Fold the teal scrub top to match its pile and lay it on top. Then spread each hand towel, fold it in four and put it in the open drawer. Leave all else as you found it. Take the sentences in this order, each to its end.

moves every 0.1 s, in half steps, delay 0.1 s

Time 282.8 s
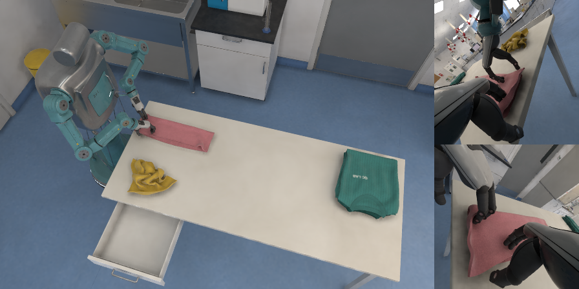C559 R376959552492600497593508537060t515509624i521584626m504584625e301927502 L365958585505600493438508578060t515491624i521415626m504415625e361911680

L478506511495500497500
Ri500501499m500501501 L478508511495500495500
L478510511494500493500
L478508509492500494500i500502500
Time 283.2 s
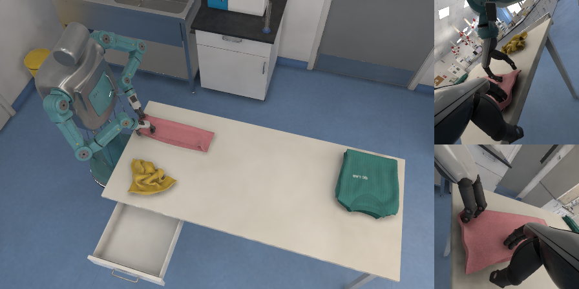C559 R376959552492600497593508537060t515509624i521584626m504584625e301927502 L360960587509599489438514577061t515491624i521414626m504415625e355912684

L485504507
L495502503
Rm500501500 Li501503500
hold
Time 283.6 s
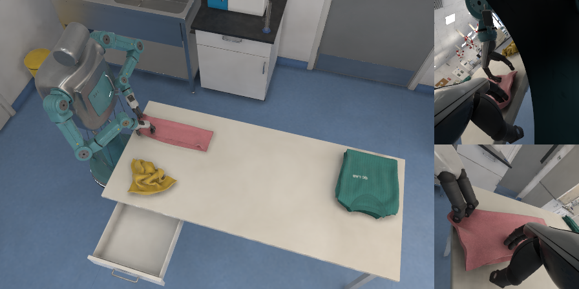C559 R376959552492600497593508537060t515509624i521584625m504584626e301927502 L358961588511598486438518577061t515491624i521414625m504415625e352912686

Lm500501501
hold
R502502500 L502500500 B499500500
R508502498 L506500499i500503500m500501500 B497500500
R512502497 L512500497 B494500500
R517502494 L516500496 B492500500
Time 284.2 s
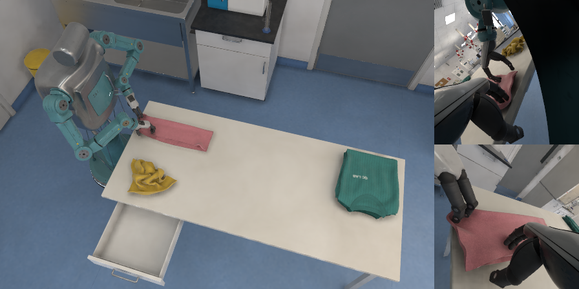C559 R376959552492600497592508537060t515509624i521584625m504584625e301927502 L358961588511598486438517577060t515491624i521416625m504415626e352912686

R521502493i500500501 L519500494m500501499 B490500500
R525502492m499501500 L523500493i500502499 B488500500
R527502492 L527500492 B486500500
R529502491 L527500492e521492491 B485500500
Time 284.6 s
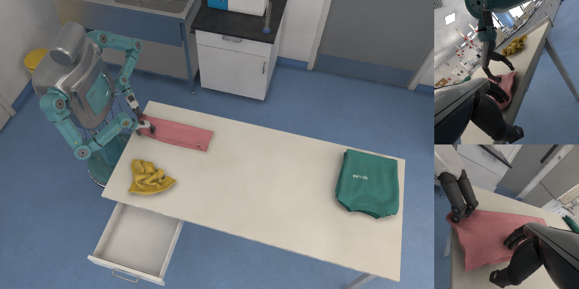C559 R376959552492600497592508537060t515509624i521584626m504584625e299926504 L358961588511598486438517577060t515491624i521416625m504416625e349911686

R528502489m500501500 L529500491i499502500 B485500500
R530502489 L529500491 B485500500
R529502491i501500499 L527500492i500501501 B486500500
R527502492 L525500494 B487500500
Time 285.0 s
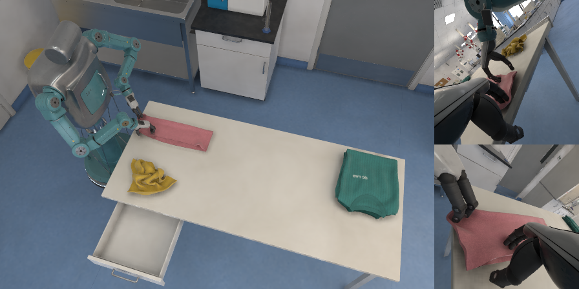C559 R376959552493600497592508537060t515509624i521584626m504585625e298925506 L358961588511598486438517577060t515491624i521416625m504416625e347910686

R523502493 L523500495 B489500500
R519502494m501500500 L519500494 B491500500
R515502494 L515500494 B493500500
R509502496 L510500498 B495500500
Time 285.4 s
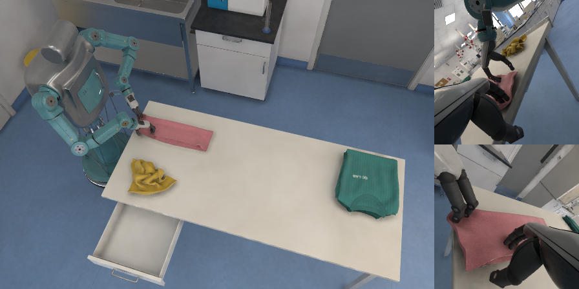C559 R376959552492600497592508537060t515509624i522584625m504585625e297924508 L358961588511598486438517577060t515491624i521416626m504416625e345909686

R506500499i499500501 L504500499
Rm500499501
Ri499500500
R500502500
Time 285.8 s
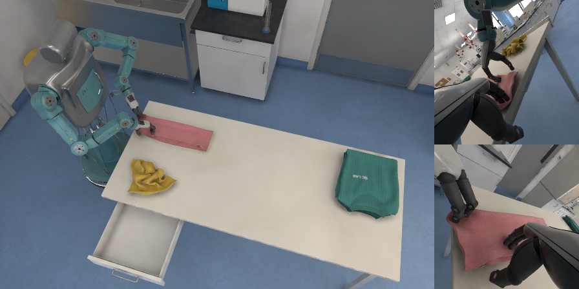C559 R376959552492600497592508537060t515509624i521584626m505584625e296924508 L358961588511598486438517577060t515491624i521416626m504416625e344909687

Rm499500500 Li500500499
Rm499501500
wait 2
R500498500500500500500 Li500502501
R502490500i500501500 L504498499t500495500i500506501m500505500
R502482501 L506496499
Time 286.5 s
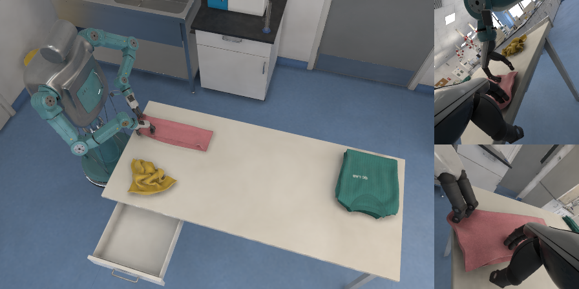C559 R376959552493600497592508537060t515509624i521584625m504584625e296924508 L358961588511598486438517577060t515491624i521416625m504416625e344909686

R503480503500500498500 L505496497t500495500i500505500m500505500
R502484508 L505496495502500501500t500496500i500505500m500505500
R503490512 L504494493t500496500i500505500m500505500
R502494516500498500500 L505494495502500501500t500496500i500505500m500505500
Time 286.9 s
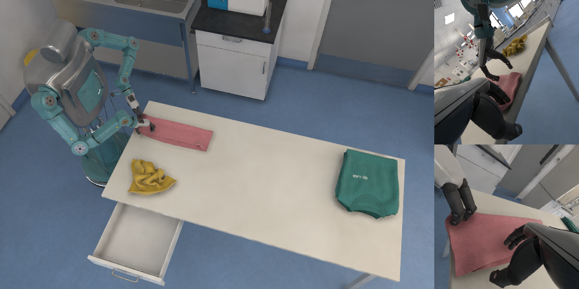C559 R376955553493600497592507537060t515509624i521585625m504584626e298923509 L359960587510599487438516577047t515485624i521423626m504422625e346909685

R502498524500496502500 L503496495503500503500t500496500i500506500m500505500
R503498532500496502500i500499500 L505496495t500496500i500506500m500505500
R504498536500496500500 L505496495502500501500t500496500i500506500m500505500
R504500536500496500500e519494510 L505496495502500501500t500496500i500506500m500505500
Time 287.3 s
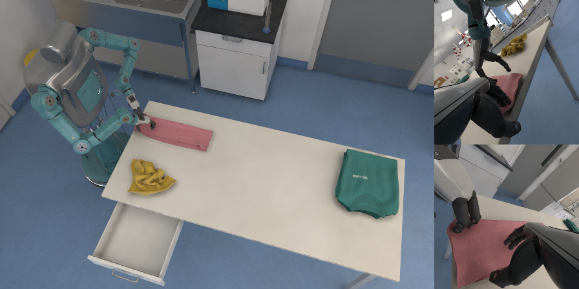C559 R377954558493600497592508539060t515509624i521585625m504584626e300923511 L360959586509599489438514577038t516481624i521429626m504428625e347909684

R502500536500496500500e523488503 L505498495502500501500t499496500i500506500m500505500
R504498534500496500500e522490505 L505500495502500501500t499495500i500507500m500505500
R502500528500496502500 L505498495502500501500t500495500i500507500m500505500
R503500520 L503498495503500503500t500495500i500507500m500505500
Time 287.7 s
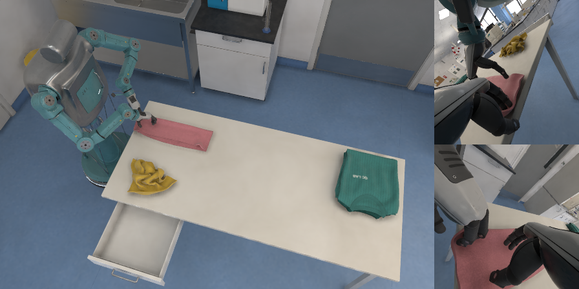C559 R378954566493600496590508542060t515509624i521584625m504584626e305921514 L361959585508599491438512577025t515475625i521437626m504434625e349909682

R501502514499498502500 L503498493t500495500i500507499m500505500
R500506508 L503500493t500495500i500508499m500505500
R499512506499500504500 L505500495t500495500i500507500m500505500
R499514506499500504500 L505500495t500495500i500506500m500505500
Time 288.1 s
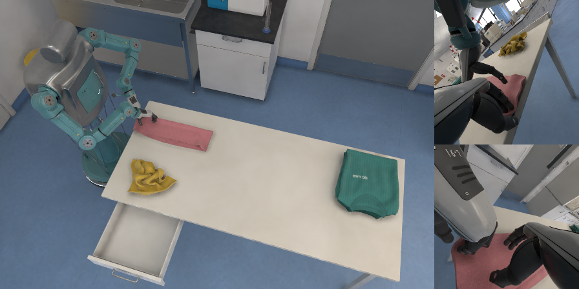C559 R378955568491599496590510543060t515509624i521584625m504584626e306921516 L362958584506599492438510577012t515470625i521445626m504441625e350909680

R501516504497500505500 L505498495t500495500i500507499m500505500
R500518502 L503498495t500494500i500507498m500505500
R500512500499500502500 L503500497t500494500m500506500
R500506500 L501500498t500493499i500502499m500506499
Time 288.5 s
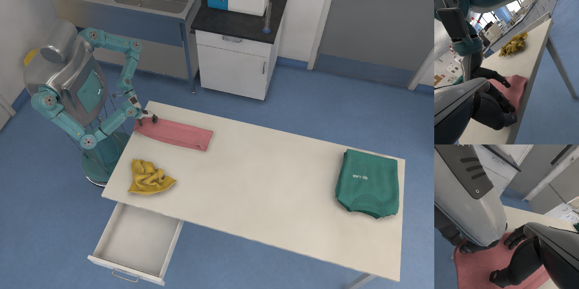C559 R378958569488599494589513543060t515509624i521584625m504584625e307921517 L363958583506599492438510578003t515466625i521450626m504446626e350909679

Ri500501500m501500500 Lt500497499m500506499
Lt500489497i499507498m500504498
Lt502475491i498515494m500507496
Lt504463483i497522489m501511493
Rm500501500 Lt504462481i497525487m501512493
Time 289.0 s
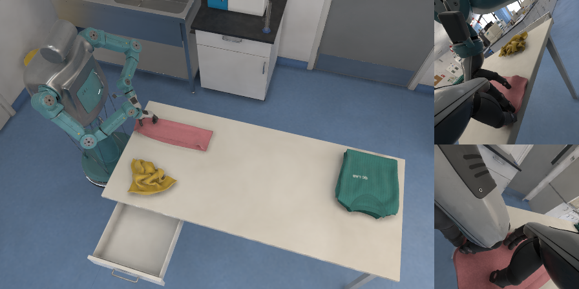C559 R378958569488599494589514543060t515509624i521584625m504584625e307921517 L363958583506599492438510578000t516464625i521450625m504449626e351909679

hold
L500502502
hold
hold
Ri500502501m500502500 L495500503494498493500
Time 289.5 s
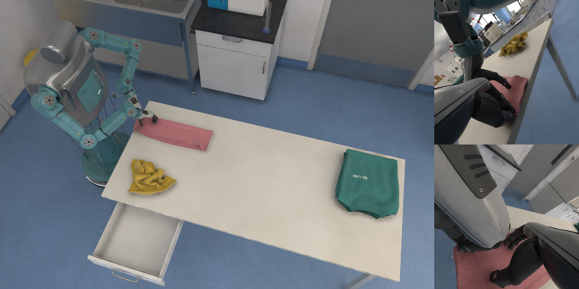C559 R378958569488599494589514543060t515509624i521584625m504584625e307921517 L363958583506599492438510578000t513461624i521454624m506449625e350909679

L490500509487498487500
L484500512482498486500
L484500512482498486500
L484500510482496486500
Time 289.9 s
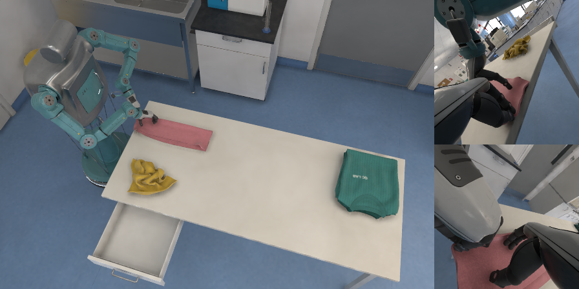C559 R378958569488599494589514543060t515509624i521584626m504584625e307921517 L361958584515597482438523575000t512460624i521454624m506449626e344911685

Ri500503499m500502501 L484500510482496486500
L482500510482498486500
L482500512482498486500
L482500510482498486500
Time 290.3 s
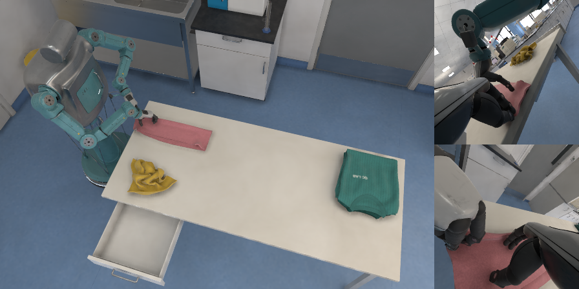C559 R377958570488599494589514543060t515509624i521583625m505584625e307921517 L359957586526592471440539570000t512460624i521454624m506449626e335913690

Ri500503500 L484500510482498486500e463504519
L487502507
L493502504495500497500
hold
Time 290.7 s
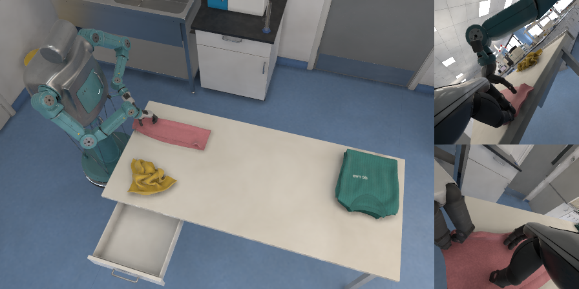C559 R377958570488599494589514543060t515509624i522584625m505584625e307921517 L357957587534587463443550565000t512460624i521454624m506449626e330913693

hold
R499486494504500491500i499502500 L497502503495504497500
R496472493509498484500 L497502503490510494500
R494468491510498479500m499501500 L499500502488512491500
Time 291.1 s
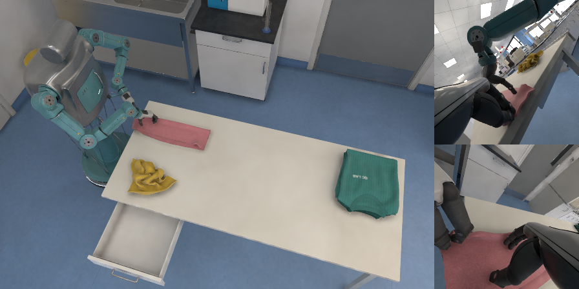C559 R378957569490599495589511544061t515509624i521586625m504585626e306922516 L357957587534585461444552564000t512460624i521455624m506449626e330913693

R491472490510498479500i500499500m500499500 L500500502488512491500
R485480481513496476500i500498500 L501502504488512491500
R481484472515492474500 L499502502488514491500
R472486457516492474500 L499502502485512489500
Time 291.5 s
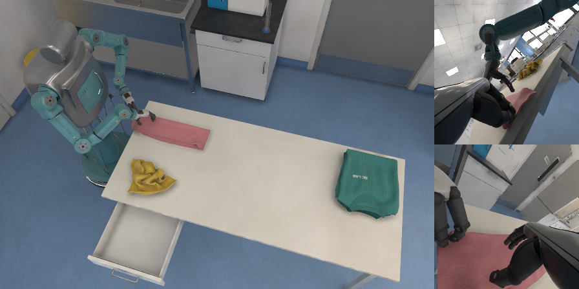C559 R376951566508600505588491546061t515509624i521585625m504585626e294924507 L357957587536578449455562564000t512460624i521455624m506449626e326912697

R464488449516492474500 L499500502483510490500
R456492444516492474500 L497500503484510491500
R454494445516492474500 L497500503484510491500
R456496451515492474500 L499500504483510490500
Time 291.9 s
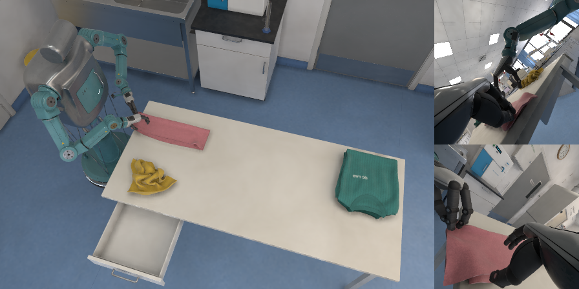C559 R370949558525596515582471549061t515509624i521584625m504585626e281922496 L356957587537571439463571560000t512460624i521455624m506449626e325912697

R456498461515492474500 L497500505485510489500
R456502471515494476500 L495498503488508493500
R458508479513498478500 L494496501491504496500
R458512485514500480500 L495494503493502497500
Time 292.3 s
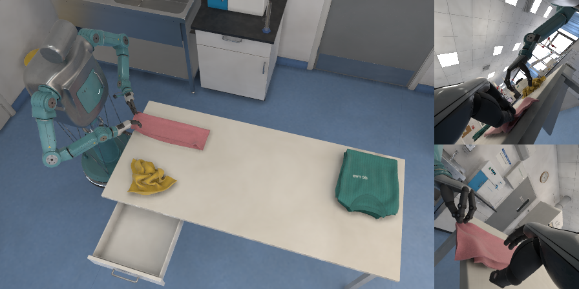C559 R360948549542586528571449548061t515509624i521584625m504585626e261914483 L355956588537561429472580554000t512460624i521455624m506449626e328911697

R457514490514500480500 L493496504496502499500
R455516492514500480500 L493494504495502497500
R454518494514500480500 L491494504495502497500
R454520496514500480500 L491494504495502497500
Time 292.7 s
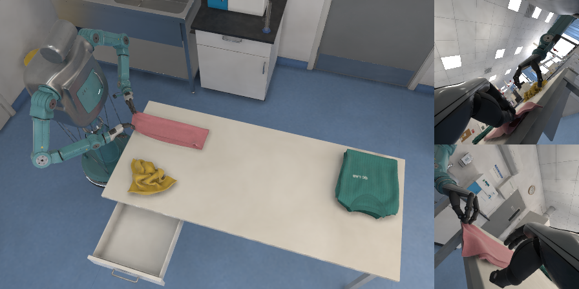C559 R352950547553577535564436543061t515509624i521584625m504585626e254910481 L354955588537558427474582551000t512460624i521455624m506449626e328910697

R455518500512500481500 L489492507495502497500
R458518504509504486500 L489492507495502497500
R457518510506506492500 L489492505494502499500
R458520514503508495500 L493494504496502499500
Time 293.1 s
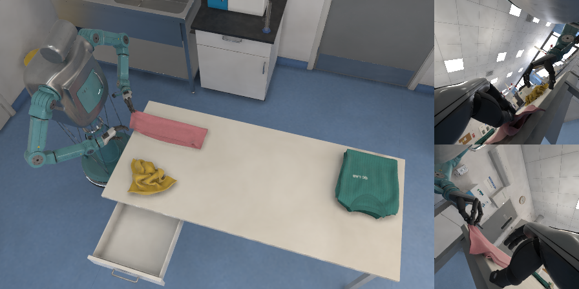C559 R342954547563566541555425536061t515509624i521584625m504585626e245909483 L352953589537554424476584548000t512460624i521455624m506449626e328909698

R458520516503508495500
R459522520503508495500
R462522521503508495500
R476514514
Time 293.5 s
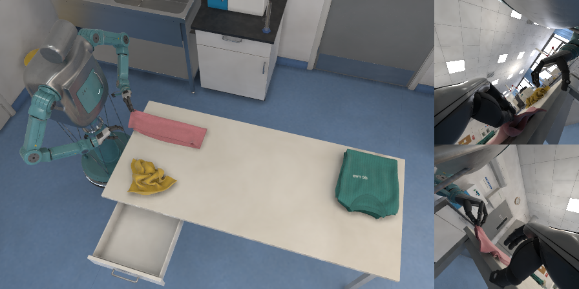C559 R334958550567563539555422531061t515509624i521584625m504585626e240910487 L351953590537553423477585547000t512460624i521455624m506449626e328909698

hold
hold
R500500500
hold
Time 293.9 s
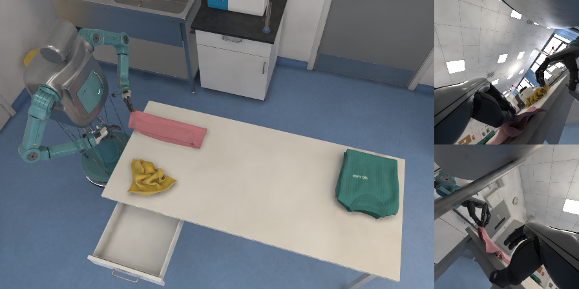C559 R331959552569562538554421530061t515509624i521584625m504585626e237911490 L351953590537553423477585547000t512460624i521455624m506449626e328909698

L500500500
R503490487 L507496496502498501500
R506478472502502501500 L517490494504496501500
R508472465505504503500 L521486493504496501500
R511472467507504503500 L523484493502496501500
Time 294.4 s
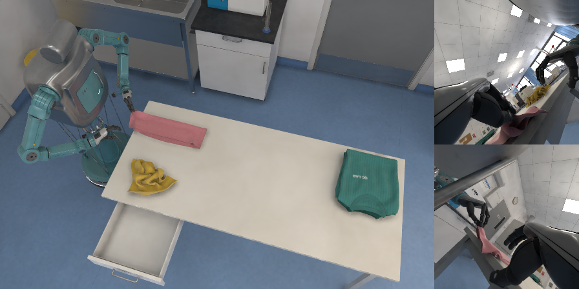C559 R332957549569562538555421529061t515509624i521584625m504585626e237909488 L353952589538554425476584548000t512460624i521455624m506449626e328909698

R514472470505502503500 L523482493503496503500
R514474472505502505500 L525480492505496503500
R516476474510506508500 L525480492504496501500
R521476475514508509500 L523478493504494501500
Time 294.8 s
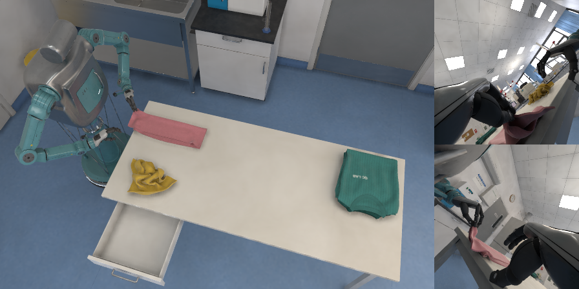C559 R335951543568562539558422525061t515509624i521584625m504585626e237905483 L358948588539557428473582550000t512460624i521455624m506449626e329909699

R525476476517510510500 L525476492505494503500
R530476477517510512500 L525474492507494504500
R530476479518510514500 L525472492510494506500
R532476478517510512500 L525470492510494506500
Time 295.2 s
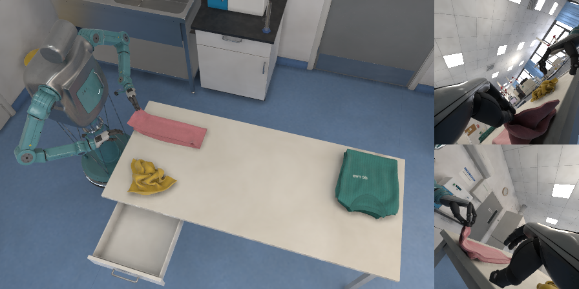C559 R340946537565563543566426510061t515509624i521584625m504585626e237904483 L364943586541562432468579553000t512460624i521455624m506449626e329908699

R532478480517510512500 L526466490510494506500
R535480482517510512500 L526464490510494506500
R533480484517510512500 L525464492510494506500
R532482488519510512500 L525466492510494506500
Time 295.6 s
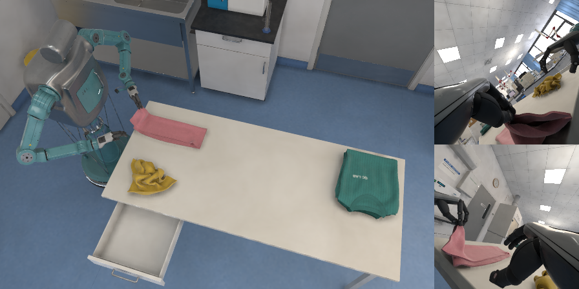C559 R346942534562564546573431498061t515509624i521584625m504585626e237906484 L368937584540567438463574556000t512460624i521455624m506449626e332907698

R529484491520506514500 L525468492510494506500
R529484491522502517500 L525470492510494508500
R527486492525502519500 L523470493510494508500
R527486494525502519500 L521470493510492508500
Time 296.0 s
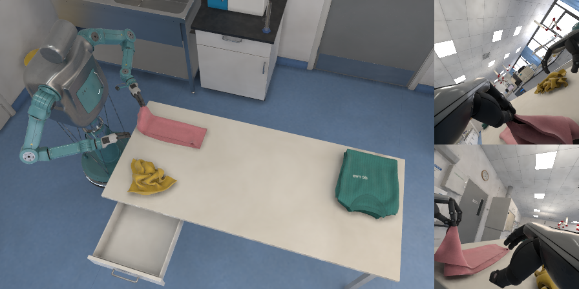C559 R353938532556563554580443484061t515509624i521584625m504585626e240912489 L374929583539574445457567560000t512460624i521455624m506449626e343902696

R528486496522502517500 L521470493510492508500
R528488496522500517500e523526521 L521470493510494508500
R526490496525500519500e525524519 L521472493510494508500
R526490496525502519500e527520512 L519472492510492508500
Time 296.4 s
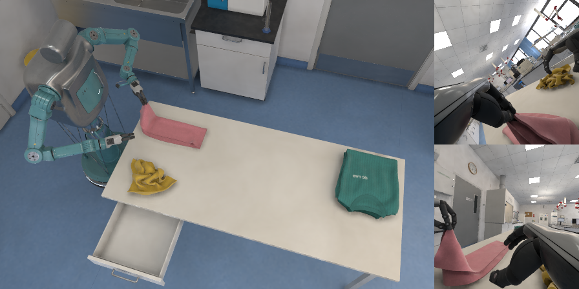C559 R359935531548559565587458474061t515509624i521584625m504585626e245917493 L379923582537580453450560562000t512460624i521455624m506449626e350898693

R526490496523502519500e530518507 L519472492510492506500
R524490497523502519500e530516507 L519474494510492506500
R524492498525500519500 L514482497
R523494501524500517500
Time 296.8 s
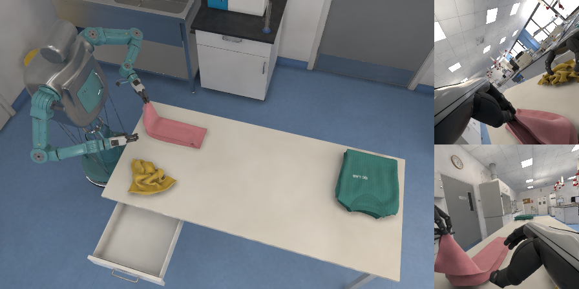C559 R364933531541553574591476467061t515509624i521584625m504585626e251920494 L383918580536584460444554563000t512460624i521455624m506448626e356895688

R515496503515502513500 L500500500500500502500
R506498501505502505500 L500500500
hold
R500500500
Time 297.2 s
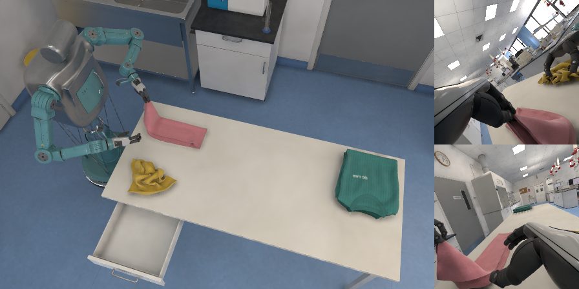C559 R366932531538548579593486465061t515509624i521584625m504585626e254921494 L383918580535585460443553563000t512460624i521455624m506448626e356895688

hold
hold
hold
hold
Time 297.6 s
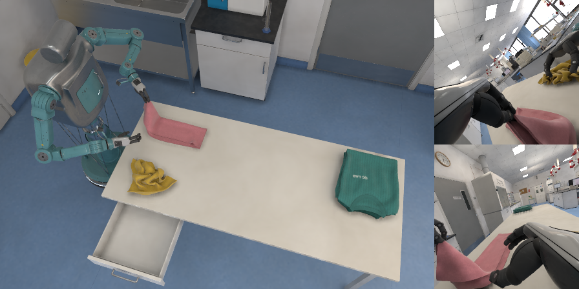C559 R366932531538549579592485465061t515509624i521584625m504585626e254921495 L383918580535585460444553563000t512460624i521455624m506448626e356895688

hold
hold
hold
hold
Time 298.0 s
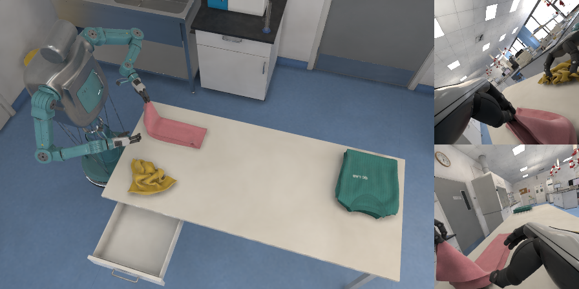C559 R366932531538549579592485465061t515509624i521584625m504585626e254921495 L383918580535585460444553563000t512460624i521455624m506448626e356895688

hold
hold
R521500503490496502500
R543498507480494503500
R555498508476494503500
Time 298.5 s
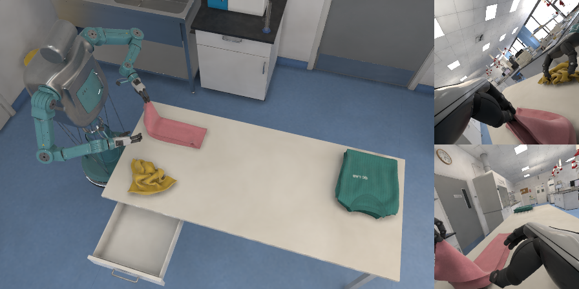C559 R369932532536552577593484467061t515509624i521584625m504585626e256921494 L383918580535585460444553563000t512460624i521455624m506448626e356895688

R553500508476496503500
R553500508476496503500
R552502511476494503500
R552502513476494503500
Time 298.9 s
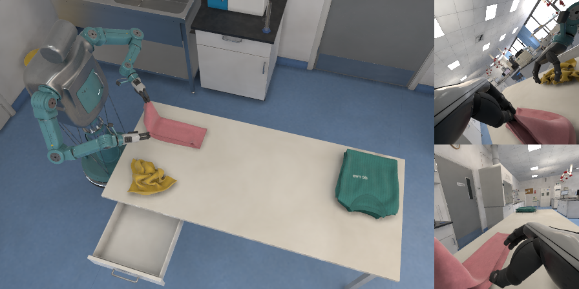C559 R381933534531567567595481475061t515509624i521584625m504585626e274923495 L383918580535585460443553563000t512460624i521455624m506448626e356895688

R553504515474494504500
R553504515474494502500
R553504516476494502500
R555506518474494504500
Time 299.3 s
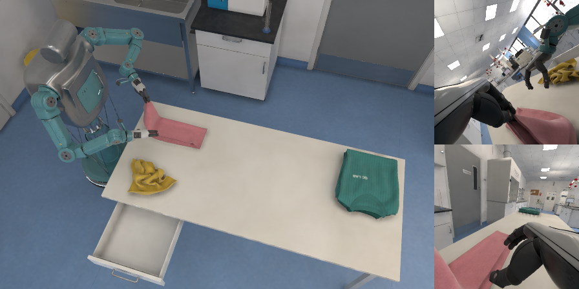C559 R391934536527578557596480482061t515509624i521584625m504585626e285922497 L383918580535585460443553563000t512460624i521455624m506448626e356895688

R558510521473496508500
R561514523473496508500
R564516526473496506500
R564520528473496506500
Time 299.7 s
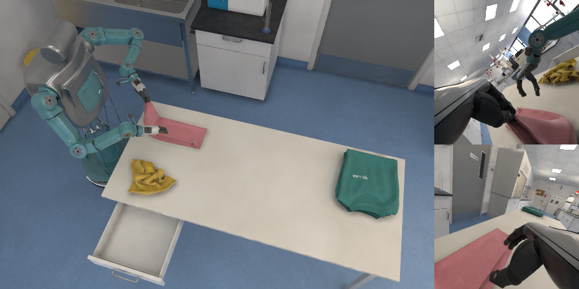C559 R403937540521588542598482489061t515509624i521584625m504585626e300919501 L383918580535585460443553563000t512460624i521455624m506448626e356895688

R563524533473496508500e576464534
R563526533473494508500e575454530
R560526529473494506500e569454540
R553528527473496506500e561460550
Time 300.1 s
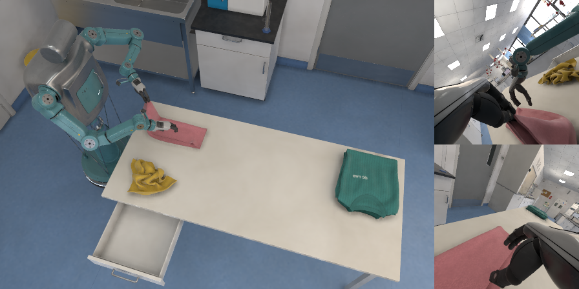C559 R418943546513597522599487497061t515509624i521584625m504585626e320909511 L383918580535585460443553563000t512460624i521455624m506448626e356895688

R547530526473496506500
R540532524473496506500 L500500500
R533530519475496506500
R524530515483496506500e536458541
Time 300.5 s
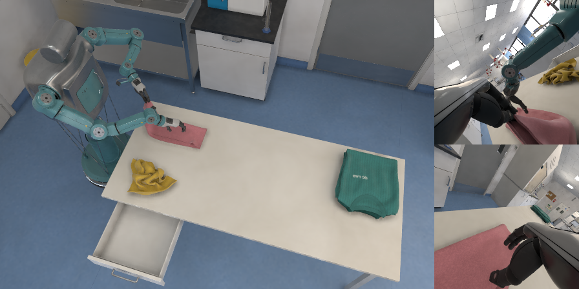C559 R426949550508600505600492502061t515509624i521584625m504585626e328903520 L383918580535585460443553563000t512460624i521455624m506448626e356895688

R519528510493498506500e530460530
R515530505499500504500e524464531
R513532505501500504500e522464544
R511528504501500504500e521460555
